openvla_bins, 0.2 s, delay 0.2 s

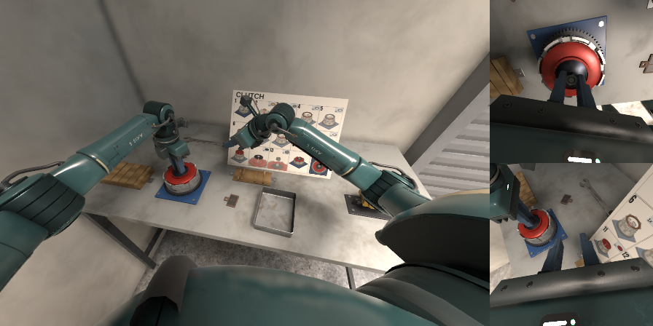R -48 -72 591, -65 19 74, 52 -60 61, 30. L -233 17 620, -1 72 69, 83 39 -40, 19. Base. Head -19 44. Camera 534, 0 -72 -69

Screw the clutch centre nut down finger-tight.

128 128 128 128 128 128 69 128 128 128 128 188 183 38 128 128 128 128 128
